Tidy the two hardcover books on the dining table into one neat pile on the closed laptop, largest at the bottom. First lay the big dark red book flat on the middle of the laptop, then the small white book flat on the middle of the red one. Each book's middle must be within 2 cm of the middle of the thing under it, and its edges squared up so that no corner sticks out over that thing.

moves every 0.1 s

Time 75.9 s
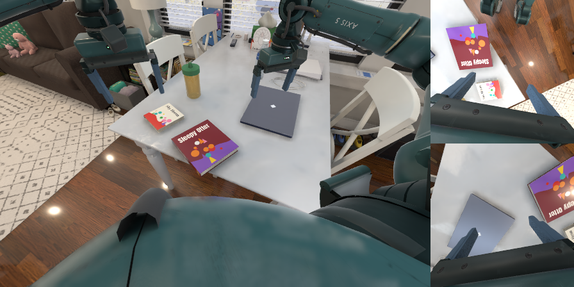C551 R539569359500600500406500465110e597525311 L446553330500600501406500465110e397513274

hold
L500503504501499501500
L499508510504498501492
L498515519507496502500
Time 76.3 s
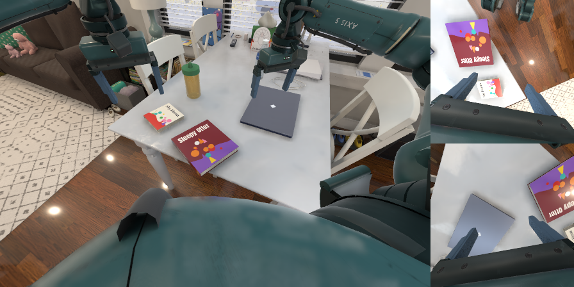C551 R539569359500600500406500465110e597525311 L446555333498600505407500463102e398514275

L496522528510494504494
L496526533511493505500
L496527535512492506494
L496527535513492506500
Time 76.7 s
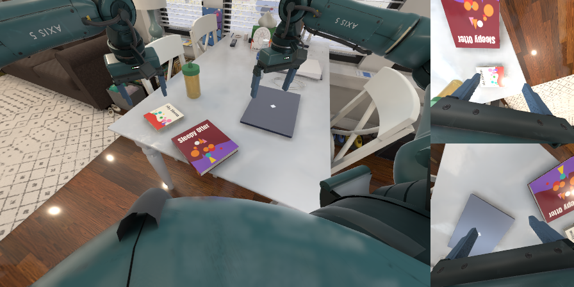C551 R539569359500600500406500465110e597525312 L444567348489597520412500453090e401518278

L496527535513493507493
L495527535512492507500
L495528535512492507494
L495527535512493508500
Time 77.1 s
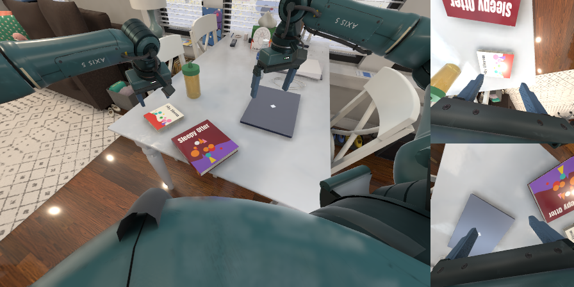C551 R539569359500600500406500465110e597525311 L441579363475590535418500443077e408523283

L495527535512493508494
L495528534512492508500
L495529534512492509497
L496531530510493508500
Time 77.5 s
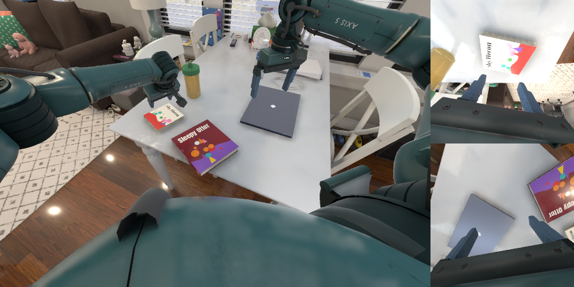C551 R539569359500600500406500465110e597525311 L439591378460579546425500434068e421532288

L496534524508495506500
L497531515505497504500
L499522506
L501512501
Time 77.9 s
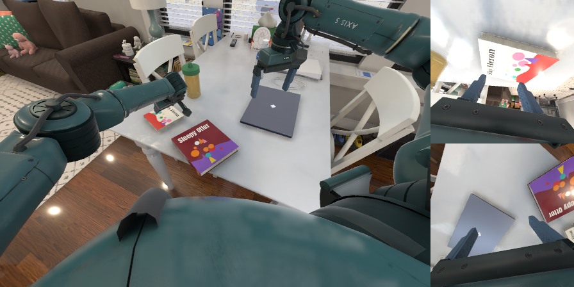C551 R539569359500600500406500465110e597525311 L438602383454575548427500431068e433542290

hold
hold
hold
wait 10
R496502499500499500500
